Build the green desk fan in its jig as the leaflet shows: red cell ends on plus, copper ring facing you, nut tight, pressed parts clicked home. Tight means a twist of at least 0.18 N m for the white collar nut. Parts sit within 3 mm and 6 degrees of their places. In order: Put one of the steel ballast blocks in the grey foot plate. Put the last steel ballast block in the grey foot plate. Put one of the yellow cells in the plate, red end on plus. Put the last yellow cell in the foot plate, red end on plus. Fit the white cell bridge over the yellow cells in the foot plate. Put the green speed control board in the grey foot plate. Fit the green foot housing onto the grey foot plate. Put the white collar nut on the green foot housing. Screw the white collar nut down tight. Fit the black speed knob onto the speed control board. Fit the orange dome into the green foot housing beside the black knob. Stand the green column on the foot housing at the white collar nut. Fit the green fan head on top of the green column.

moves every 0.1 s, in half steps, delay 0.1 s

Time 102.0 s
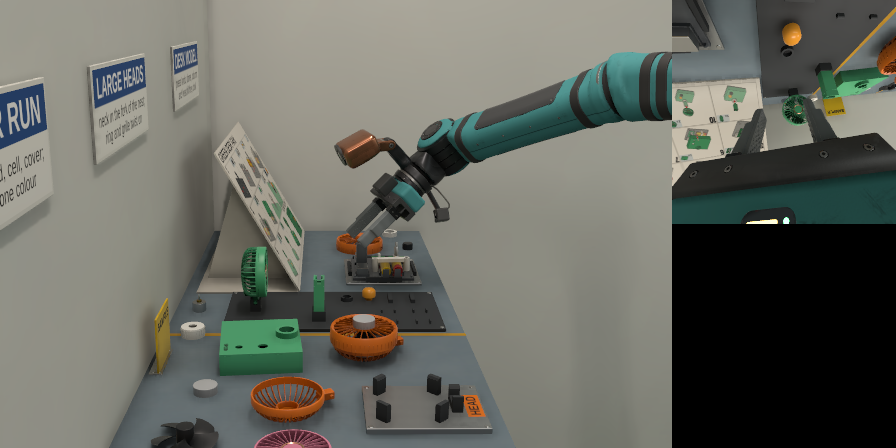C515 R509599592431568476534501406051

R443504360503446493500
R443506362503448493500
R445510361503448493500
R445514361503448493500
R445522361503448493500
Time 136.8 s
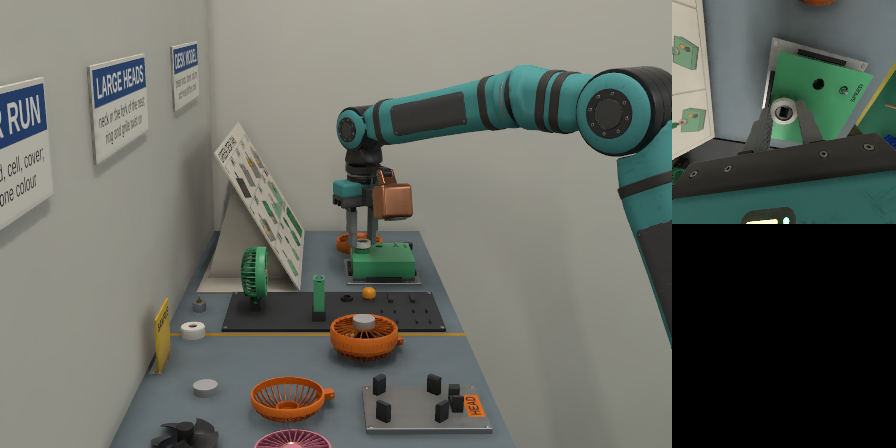C515 R515613633500600500590500544032

R502498498500590500500
R502498498500628500500
R500498498500644500500
R500498498500650500500
R500498498500652500500
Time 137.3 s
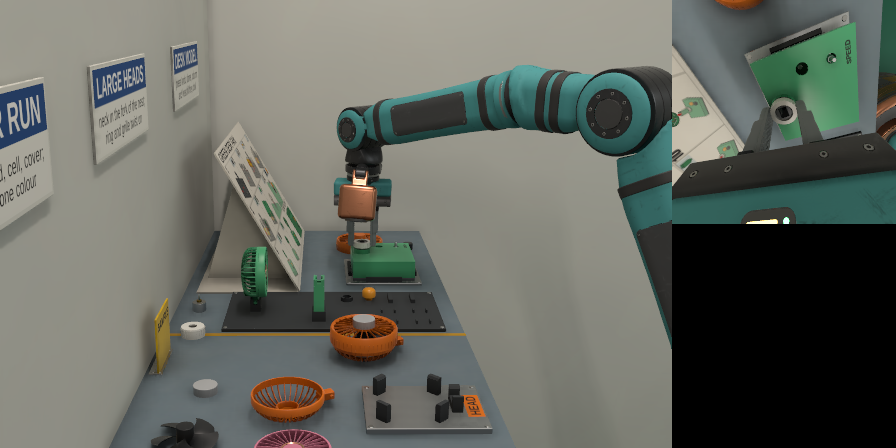C515 R515613633500600500595500470032

R502498498500652500500
R502498498500652500500
R502498498500650500500
R502498498500652500500
R502498498500652500500
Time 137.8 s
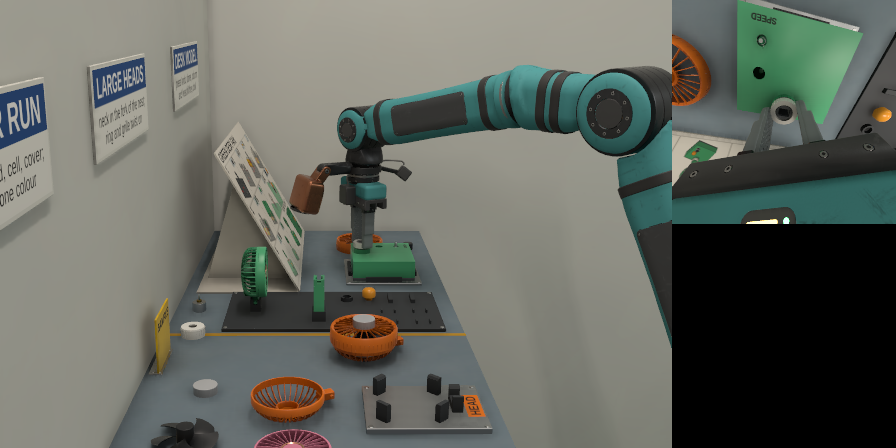C515 R515613633500600500524500403032

R502498498500652500500
R502498498500652500500
R502498498500652500500
R502498498500652500500
R502498498500652500500
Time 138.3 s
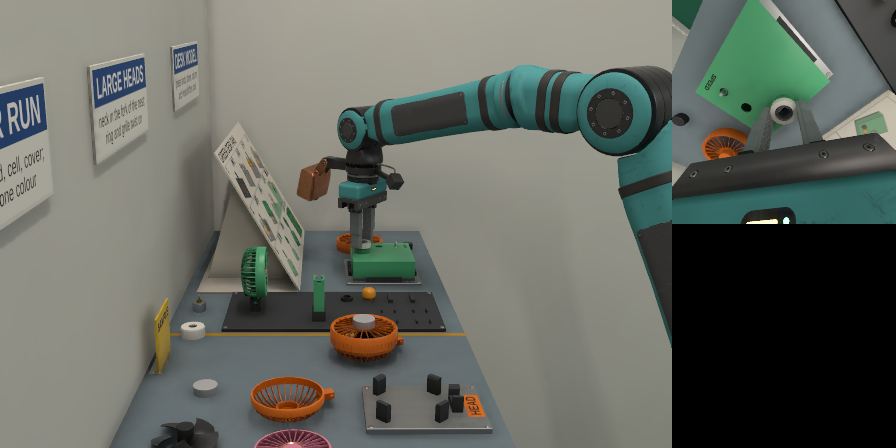C515 R515613633500600500429500430032

R502498498500650500500
R502498498500650500500
R500498498500652500500
R500498498500652500500
R500498498500652500500
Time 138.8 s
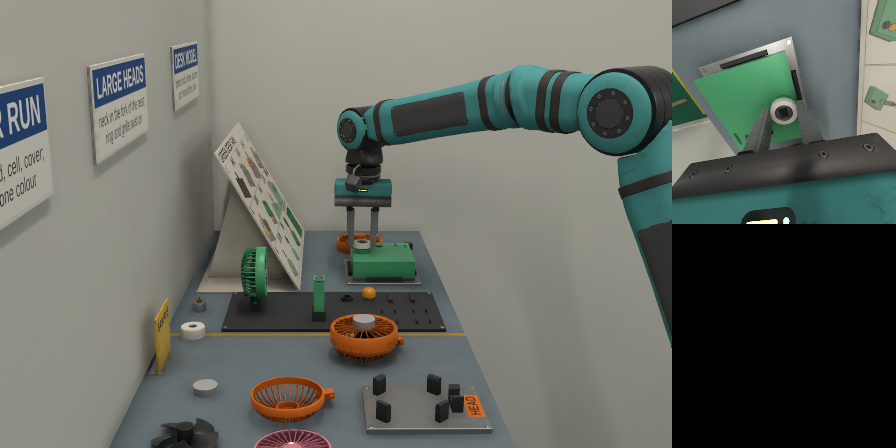C515 R515613633500600500403500525032

R502498498500652500500
R502498498500652500500
R502498498500652500500
R502498498500652500500
R500498498500652500500
